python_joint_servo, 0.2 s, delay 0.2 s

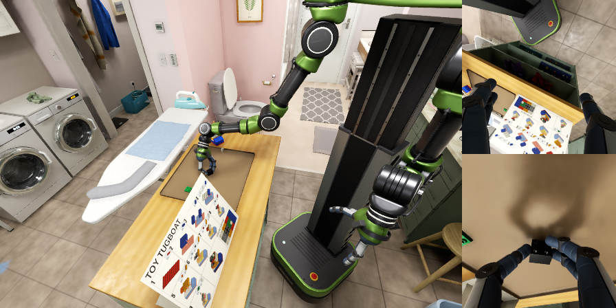R joints 46 18 61 47 -74 111, 482 -489 36, -1 26 -97, -95 -29 -6, 23, tips 0 -20 145, 12 18 146, -12 23 146. L joints 6 -16 142 -9 -101 -128, 360 211 265, 4 -40 -92, 56 77 -31, 126, tips 0 75 145, 12 -74 147, -12 -74 147. Torso joints 802. Base. Camera 787 325 880, -37 -66 -65, -84 54 -6
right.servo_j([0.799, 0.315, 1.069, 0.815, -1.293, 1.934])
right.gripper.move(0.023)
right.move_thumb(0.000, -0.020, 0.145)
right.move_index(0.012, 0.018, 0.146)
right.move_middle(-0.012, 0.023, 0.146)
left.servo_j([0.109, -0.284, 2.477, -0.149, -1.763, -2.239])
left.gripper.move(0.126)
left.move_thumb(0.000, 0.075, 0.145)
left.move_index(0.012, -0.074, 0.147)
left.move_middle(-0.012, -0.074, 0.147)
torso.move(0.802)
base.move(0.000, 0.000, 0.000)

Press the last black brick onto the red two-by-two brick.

right.servo_j([0.799, 0.301, 1.135, 0.805, -1.329, 1.974])
right.gripper.move(0.008)
right.move_thumb(0.000, -0.012, 0.143)
right.move_index(0.012, 0.013, 0.145)
right.move_middle(-0.012, 0.015, 0.144)
